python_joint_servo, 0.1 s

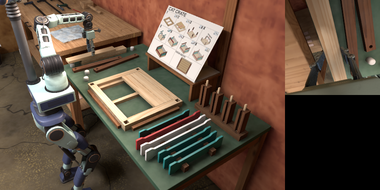R joints 94 -69 101 83 67 83 6, 427 408 80, 0 0 -100, 1 -100 0, 63. Torso joints 363. Base. Camera -249 -1382 1001, 44 68 -58, 84 -54 0
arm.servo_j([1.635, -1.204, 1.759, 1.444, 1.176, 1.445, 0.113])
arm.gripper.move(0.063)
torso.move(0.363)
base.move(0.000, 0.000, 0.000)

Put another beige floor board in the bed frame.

arm.servo_j([1.623, -1.171, 1.731, 1.471, 1.151, 1.465, 0.120])
arm.gripper.move(0.053)
